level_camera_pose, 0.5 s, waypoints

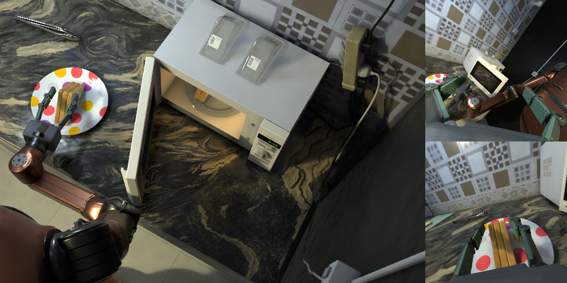R -371 1511 753, 27 17 95, 96 0 -27, 64. L -597 1213 471, 95 7 30, 31 -32 -90, 138. Camera 1601, 6 92 38, 100 -7 0
R407878438527517595596500473064 L351803368595507530531468410138

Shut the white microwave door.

R422857425542516589590500457027
